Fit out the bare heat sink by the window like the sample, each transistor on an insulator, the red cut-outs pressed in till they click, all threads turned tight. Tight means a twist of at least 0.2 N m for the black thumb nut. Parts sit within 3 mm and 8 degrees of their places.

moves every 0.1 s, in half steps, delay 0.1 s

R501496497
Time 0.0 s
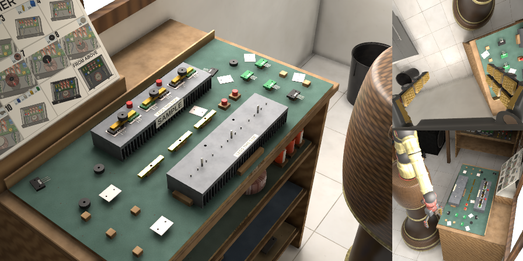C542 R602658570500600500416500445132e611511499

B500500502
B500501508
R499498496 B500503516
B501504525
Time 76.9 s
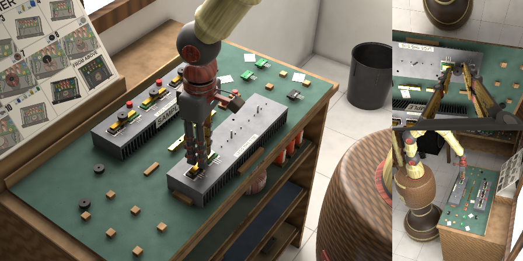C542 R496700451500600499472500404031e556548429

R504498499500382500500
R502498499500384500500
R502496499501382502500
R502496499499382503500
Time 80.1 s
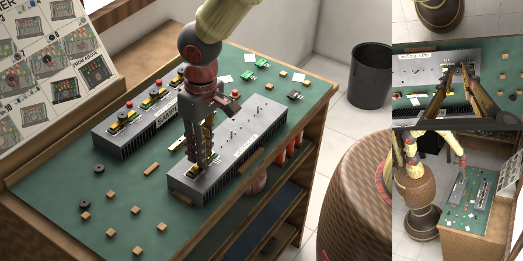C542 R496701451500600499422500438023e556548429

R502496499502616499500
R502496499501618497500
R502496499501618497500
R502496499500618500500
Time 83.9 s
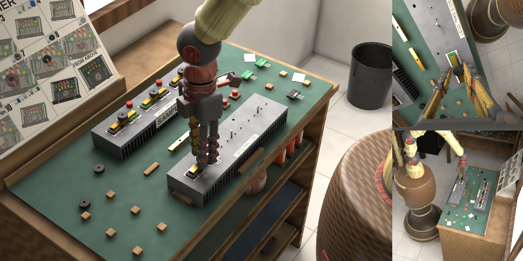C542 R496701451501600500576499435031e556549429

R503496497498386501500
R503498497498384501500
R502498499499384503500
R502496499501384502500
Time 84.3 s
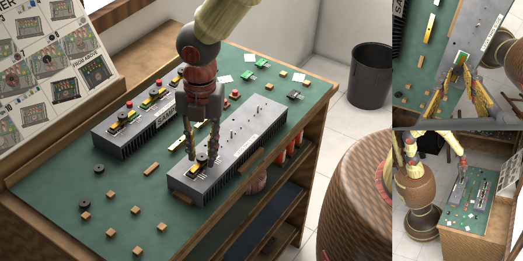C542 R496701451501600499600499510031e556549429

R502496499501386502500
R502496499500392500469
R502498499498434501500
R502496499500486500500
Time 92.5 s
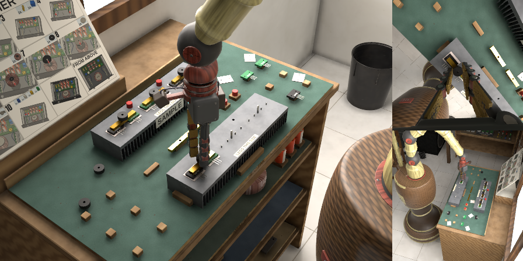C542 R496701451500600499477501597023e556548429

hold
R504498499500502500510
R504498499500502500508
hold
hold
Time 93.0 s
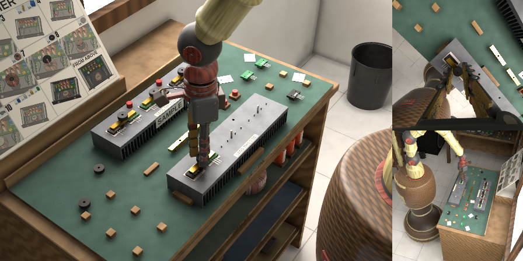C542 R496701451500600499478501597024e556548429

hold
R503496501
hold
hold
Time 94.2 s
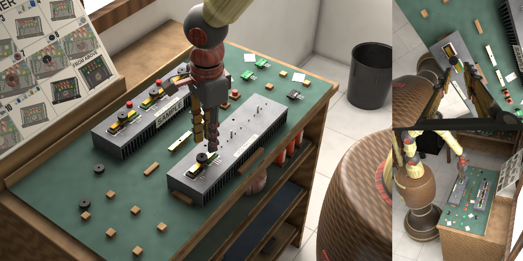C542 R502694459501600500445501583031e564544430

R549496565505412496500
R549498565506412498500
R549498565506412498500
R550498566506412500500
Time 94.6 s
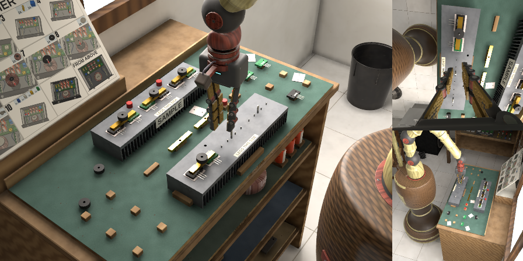C542 R511693473501600503407500537014e568544434

R547500565506412500500
R547500565506412500500
R547502565504412500500
R549504565504412500500
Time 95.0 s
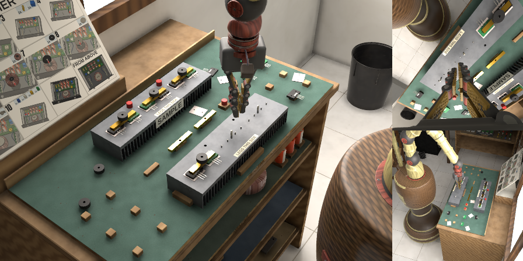C542 R522694488497600506405499469004e572543439

R549504565504412500500
R546504563505412502500
R544504562505414502500
R545508560505416502500
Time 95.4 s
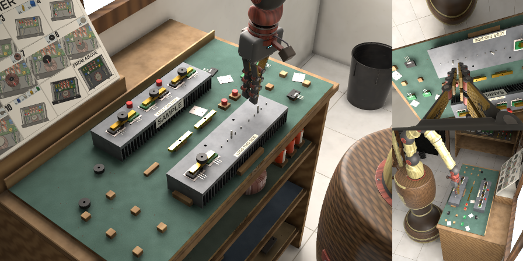C542 R530695500492600505434499425004e576545446

R545508560503416503500
R548510561501414504500
R546510563501412504500
R548514563501412504500
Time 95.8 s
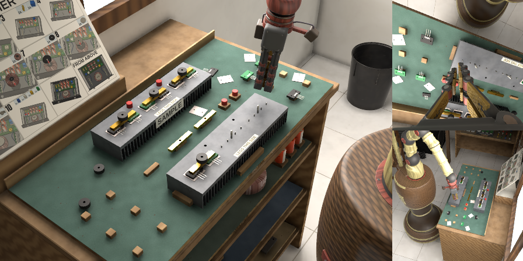C542 R539698512488599500487499401004e579548455

R546514563501412504500
R548516563501412504500
R548518561501412504500
R548524561501412502500
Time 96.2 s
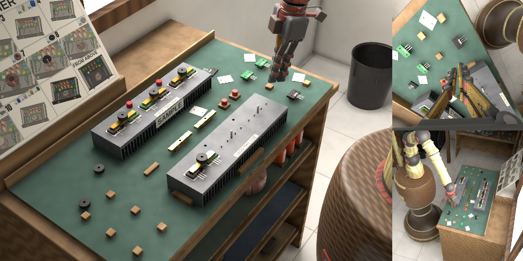C542 R550702527487599491553500415004e582555467

R548530561499412503500
R544538556499420503500
R538544547499430503500
R526540528500452500500
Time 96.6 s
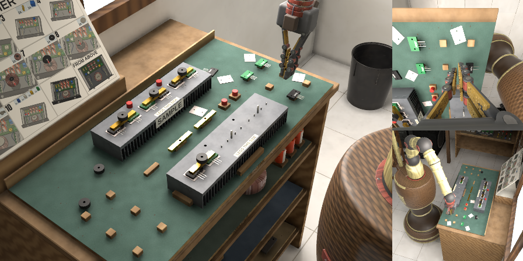C542 R557709538491598484588500452004e583565481

R514532514502474499500
R505516502
R501506497502498499500
hold
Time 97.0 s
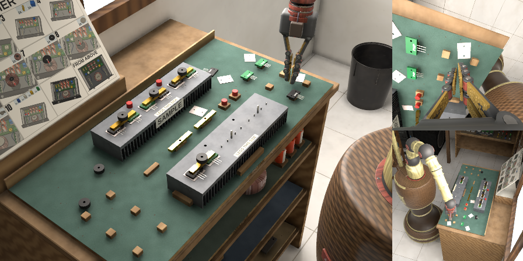C542 R560715541494598483595500468004e582569484

hold
hold
hold
R502502499
R502506499
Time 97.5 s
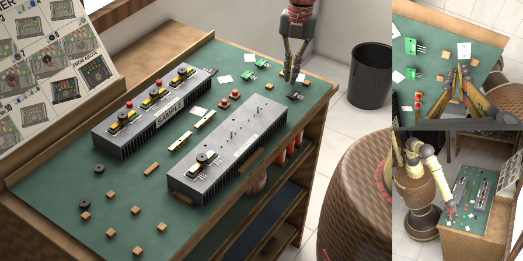C542 R560715541495598483595500468004e582569484

R502508499
R502508499
R502508499
R502508499
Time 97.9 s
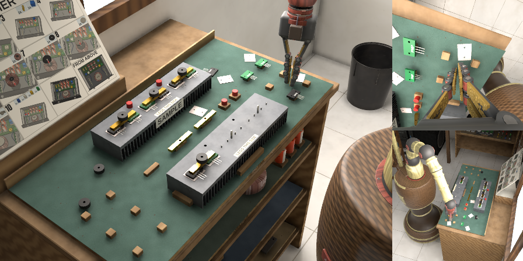C542 R560718541495598483595500468004e582571486

R503504503501504502500
R503502507501508502500
R503500514502516499500
R501500519502524499500
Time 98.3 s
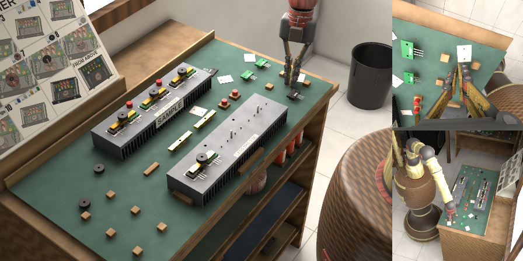C542 R560718542493598483593500465004e582572486

R502500523500532500500
R507500523500534500500
R520500513500522500500
R529500503
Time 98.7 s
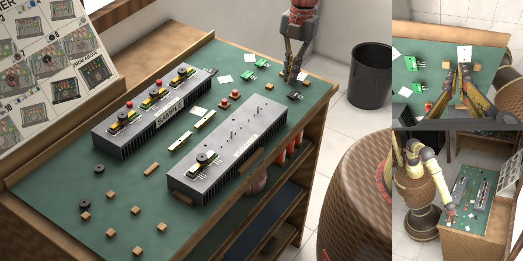C542 R561718546491598485584499446003e584572488

R529500502
R519498505
hold
hold
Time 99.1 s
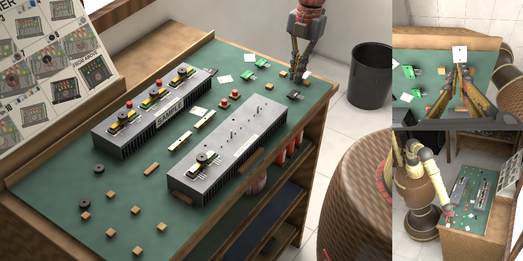C542 R565718547490598485583500445004e586572488

R502500499
hold
hold
R500492496
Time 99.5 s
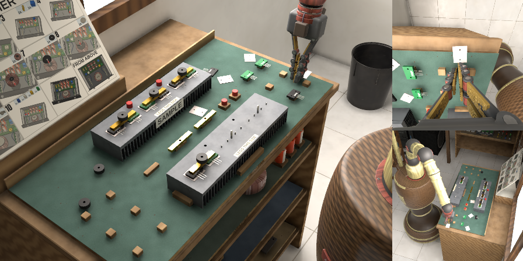C542 R565718547491598485583499445003e586572488

R498484494
R499474496
R505468502503500501536
R520472518
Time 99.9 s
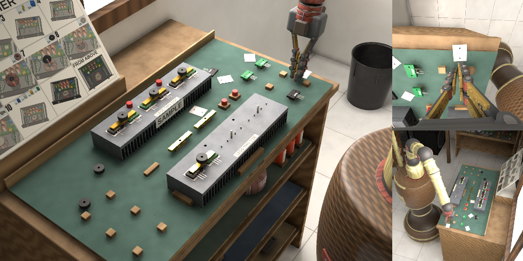C542 R565715547490598485583500445004e587570486

R532480532
R541494544
R541506544502500499500
R531514531
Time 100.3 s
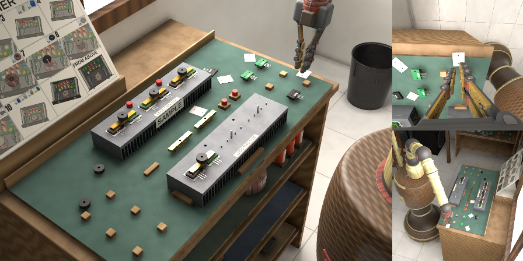C542 R571713554490598486583500445018e590572490

R517514515
R506508504
hold
R499498498
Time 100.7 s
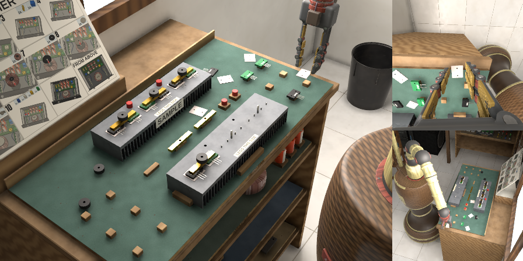C542 R575716557490599487583501445040e591574492

hold
hold
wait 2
R497496499
hold
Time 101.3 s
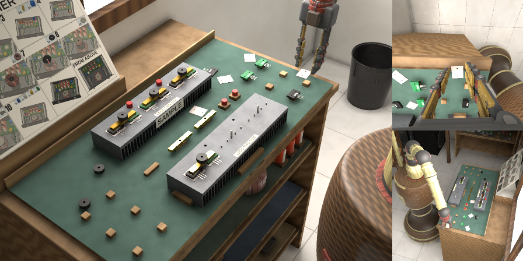C542 R574716557490599487583501445040e591574492

hold
hold
R501502497
R501508497503500501500
R501510497
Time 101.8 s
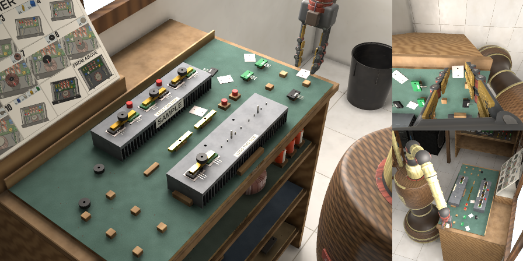C542 R574717557490599487583501445040e591574492

R499506498
R499504498
R499506498500500500488
hold
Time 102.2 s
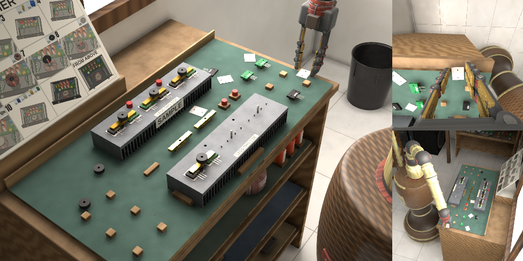C542 R574718557490599488583502445040e591575492

R499498496
hold
hold
hold
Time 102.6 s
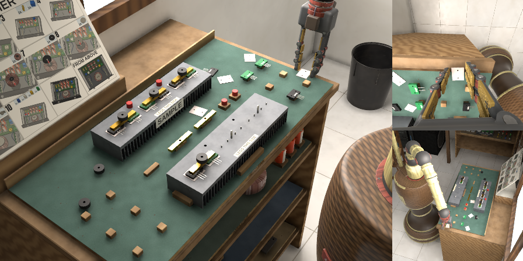C542 R574719557490599488583501445033e591575492

hold
hold
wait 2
R502484499
R502468499
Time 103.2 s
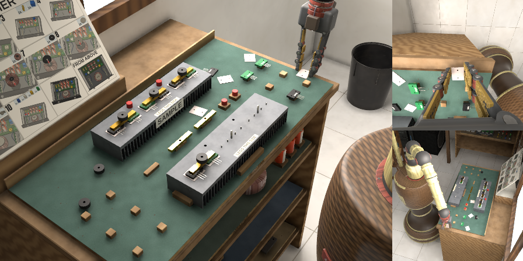C542 R574718557490599487583501445032e591575492

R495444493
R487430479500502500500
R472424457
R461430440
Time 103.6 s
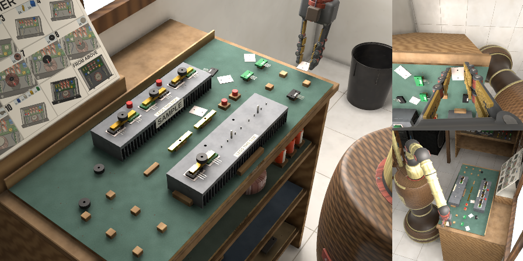C542 R573708555490599488583502444032e591566485

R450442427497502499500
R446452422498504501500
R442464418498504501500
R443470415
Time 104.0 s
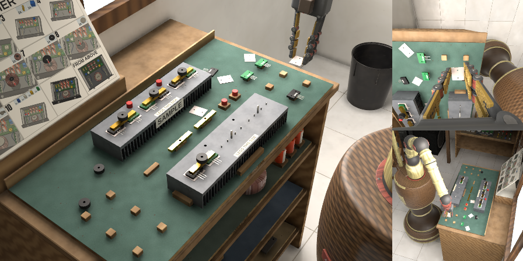C542 R562697540490599489582502442032e587556471

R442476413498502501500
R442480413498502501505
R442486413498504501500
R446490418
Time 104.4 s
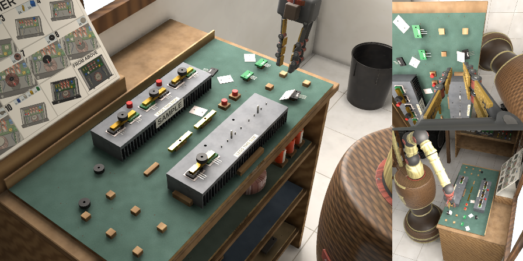C542 R549692521490599489580501440028e583550459

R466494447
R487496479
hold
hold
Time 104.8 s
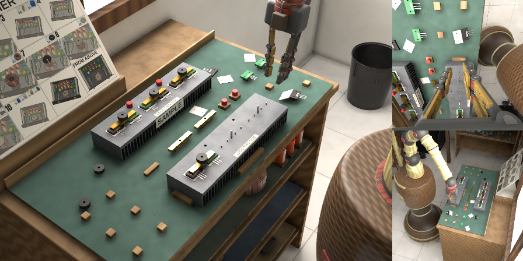C542 R544692514490599488580501440027e582548456

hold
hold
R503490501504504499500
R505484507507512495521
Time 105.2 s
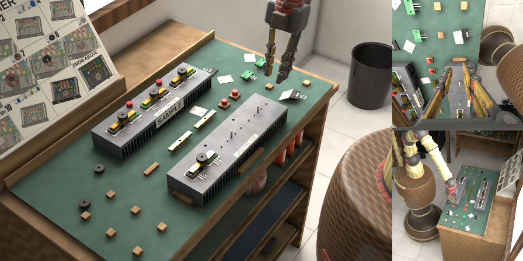C542 R544692515490599489579501439027e582548455

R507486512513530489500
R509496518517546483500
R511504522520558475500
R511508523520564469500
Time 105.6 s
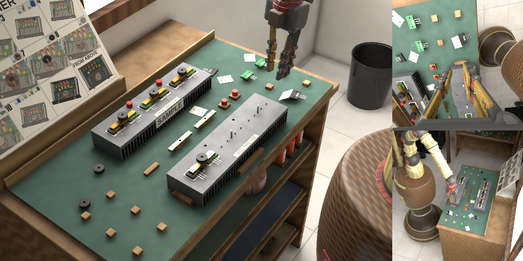C542 R545690517497600499564501423033e580547452

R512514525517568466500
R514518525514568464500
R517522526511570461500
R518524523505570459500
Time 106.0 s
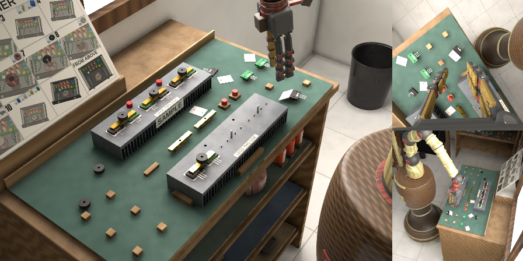C542 R548694523523597505522500402048e571553459

R521532520501570459500
R522542517497568460500
R523552510493560466500
R526558505492548475500
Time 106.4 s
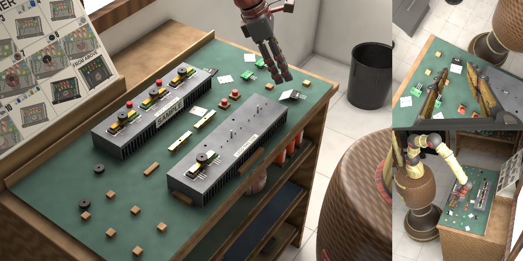C542 R551702527548587487474500403048e559570476

R522550500496528484500
R516534496498512494500
R509514494
hold
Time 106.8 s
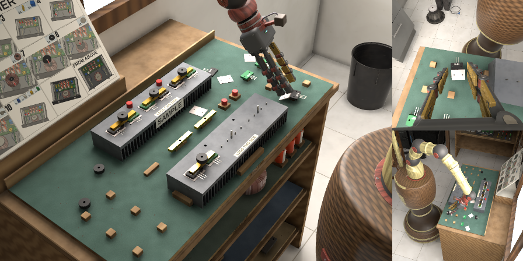C542 R554711527552581475457500410048e557578483

hold
R500498500
hold
hold
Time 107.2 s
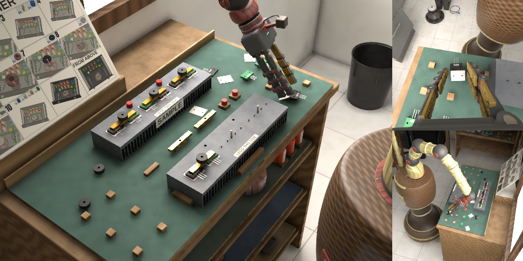C542 R555711527552582475457500410048e557578483

hold
R504498499
hold
R504498499
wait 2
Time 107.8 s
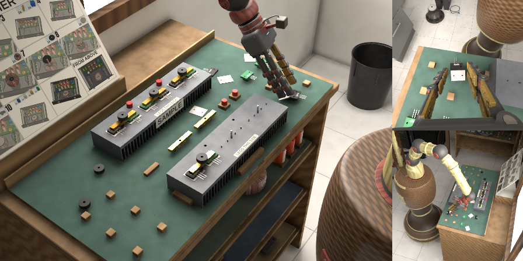C542 R555712527552582475457500410048e557578483

R498490501503508501500
R496484501504516505500
R496484501506534510500
R497490499511554517500
R499494498516570519500
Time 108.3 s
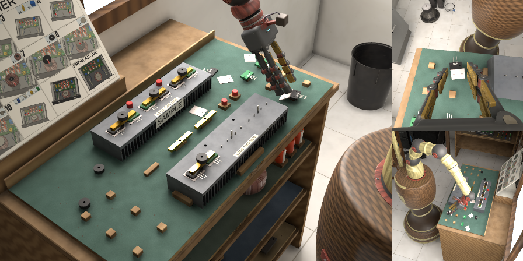C542 R554710527544585470443501418048e562576484

R499494498521578520500
R499496498524580516500
R497494499527582513500
R497496499530580510500
